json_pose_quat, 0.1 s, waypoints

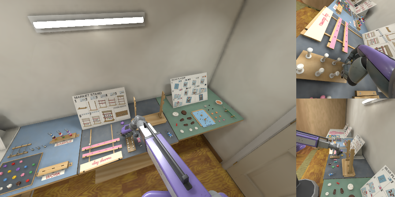R 541 356 16, 0 0 -100, 1 100 0, 0, tips 17 38 103, 20 54 103, 6 34 80, -8 30 73, -17 31 64. Base. Camera 63 174 877, 74 2 -67, 2 -100 0
{"arm": {"position": [0.541, 0.356, 0.016], "rotation": [0.000, 0.007, 1.000, -0.001], "gripper": 0.000, "thumb": [0.017, 0.038, 0.103], "index": [0.020, 0.054, 0.103], "middle": [0.006, 0.034, 0.080], "ring": [-0.008, 0.030, 0.073], "little": [-0.017, 0.031, 0.064]}, "base": [0.000, 0.000, 0.000]}

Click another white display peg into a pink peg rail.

{"arm": {"position": [0.540, 0.366, 0.030], "rotation": [0.000, 0.009, 1.000, 0.000], "thumb": [0.018, 0.044, 0.100], "index": [0.021, 0.049, 0.099], "middle": [0.006, 0.033, 0.076], "ring": [-0.008, 0.029, 0.069], "little": [-0.016, 0.031, 0.060]}}
